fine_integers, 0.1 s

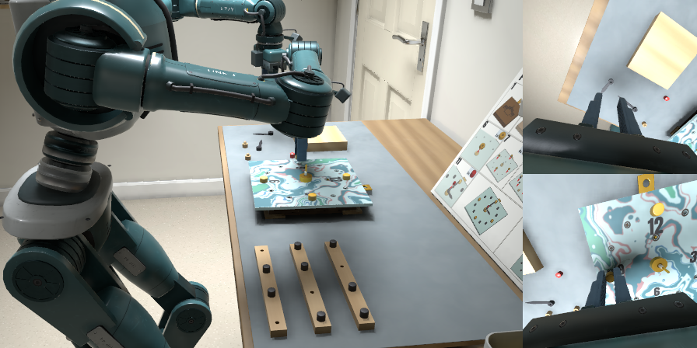R 410 91 68, 0 1 -100, 1 -100 -1, 14. L 374 371 121, 0 0 -100, 27 -96 0, 28. Base. Camera 218 -958 498, 9 91 -41, 99 -10 0
41011,9084,6756,-31345,-156,-52,1444,37378,37115,12112,-31098,-4306,13,2773,0,0,0

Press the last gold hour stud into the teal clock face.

41108,9123,6706,-31342,-158,-44,955,37377,37121,12110,-31097,-4310,14,2773,11,-6,-2
